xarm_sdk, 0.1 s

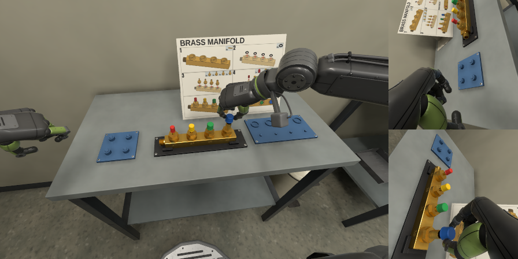R 457 -167 1004, 32 -12 -94, 34 94 0, 11, tips 15 28 124, 16 62 125, 7 45 62, -10 43 56, -22 42 51. L 388 327 1021, 32 19 -93, -50 86 1, 22, tips 17 -21 106, 17 -73 107, 6 -43 74, -10 -40 66, -21 -39 60. Base. Head -7 47. Camera 100 -9 1347, 67 -8 -74, -12 -99 0
right.set_servo_cartesian([457.1, -166.5, 1003.9, -179.8, 19.8, 160.0])
right.set_gripper_position(93)
right.move_thumb(15.2, 28.1, 124.3)
right.move_index(15.9, 62.3, 125.1)
right.move_middle(6.6, 44.9, 62.4)
right.move_ring(-9.7, 43.2, 55.6)
right.move_little(-22.1, 42.2, 51.0)
left.set_servo_cartesian([388.4, 326.6, 1021.5, 179.7, 22.0, -149.8])
left.set_gripper_position(192)
left.move_thumb(16.8, -21.2, 106.2)
left.move_index(16.6, -72.6, 107.4)
left.move_middle(6.4, -43.2, 74.4)
left.move_ring(-9.7, -40.1, 66.0)
left.move_little(-21.0, -39.4, 59.8)
base.move(0.0, 0.0, 0.0)
head.move(-7.0, 47.3)

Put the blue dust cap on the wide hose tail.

right.set_servo_cartesian([457.8, -166.9, 998.1, -179.8, 19.8, 160.0])
right.set_gripper_position(0)
right.move_thumb(16.6, 38.7, 121.9)
right.move_index(17.5, 52.6, 121.9)
right.move_middle(6.6, 44.5, 62.7)
right.move_ring(-9.8, 43.4, 55.6)
right.move_little(-21.8, 42.2, 50.9)
left.set_servo_cartesian([388.5, 326.6, 1021.4, 179.7, 22.0, -149.8])
left.set_gripper_position(194)
left.move_thumb(16.7, -21.2, 106.2)
left.move_index(16.8, -72.8, 107.3)
left.move_middle(6.5, -43.3, 73.7)
left.move_ring(-9.8, -40.0, 65.9)
left.move_little(-20.8, -39.5, 59.9)
base.move(-0.1, -0.2, 0.0)
head.move(-7.1, 47.3)
